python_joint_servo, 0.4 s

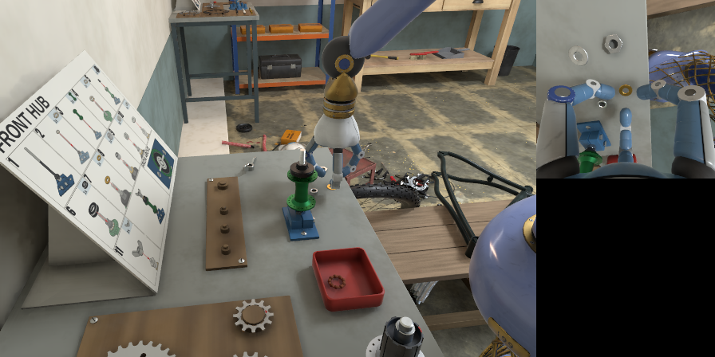R joints 101 42 47 114 -45 45 -153, 246 -377 20, -1 0 -100, -59 81 0, 34, tips 0 -25 132, 22 13 132, -22 13 132. Torso joints 489. Base. Camera 619 215 451, -31 -79 -53, -93 37 -1
arm.servo_j([1.758, 0.727, 0.822, 1.988, -0.777, 0.777, -2.667])
arm.gripper.move(0.034)
arm.move_thumb(0.000, -0.025, 0.132)
arm.move_index(0.022, 0.013, 0.132)
arm.move_middle(-0.022, 0.013, 0.132)
torso.move(0.489)
base.move(0.000, 0.000, 0.000)

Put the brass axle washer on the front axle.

arm.servo_j([1.730, 0.755, 0.785, 1.995, -0.813, 0.740, -2.637])
arm.gripper.move(0.035)
